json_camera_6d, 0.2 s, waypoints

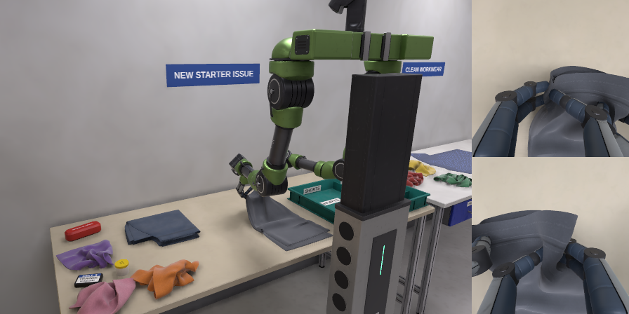R 146 197 1843, -26 82 51, 84 -7 54, 1, tips 0 -8 141, 12 9 144, -12 11 144. L 47 195 1805, -13 79 59, 87 -20 45, 0, tips 0 6 140, 12 -10 144, -12 -10 144. Base. Camera 815, 0 -96 -28
{"right": {"position": [0.146, 0.197, 1.843], "rotation": [-0.477, -0.572, 0.667, 0.839, -0.070, 0.540], "gripper": 0.001, "thumb": [0.000, -0.008, 0.141], "index": [0.012, 0.009, 0.144], "middle": [-0.012, 0.011, 0.144]}, "left": {"position": [0.047, 0.195, 1.805], "rotation": [-0.477, -0.576, 0.664, 0.869, -0.196, 0.454], "gripper": 0.000, "thumb": [0.000, 0.006, 0.140], "index": [0.012, -0.010, 0.144], "middle": [-0.012, -0.010, 0.144]}, "base": [0.000, 0.000, 0.000]}

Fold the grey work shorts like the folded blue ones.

{"right": {"position": [0.145, 0.156, 1.834], "rotation": [-0.445, -0.684, 0.578, 0.833, -0.080, 0.547], "gripper": 0.000, "thumb": [0.000, 0.014, 0.128], "index": [0.012, -0.010, 0.134], "middle": [-0.012, -0.009, 0.135]}, "left": {"position": [0.047, 0.151, 1.792], "rotation": [-0.445, -0.683, 0.579, 0.874, -0.188, 0.449], "gripper": 0.000, "thumb": [0.000, -0.014, 0.128], "index": [0.012, 0.010, 0.135], "middle": [-0.012, 0.010, 0.135]}, "base": [0.000, 0.000, 0.000]}
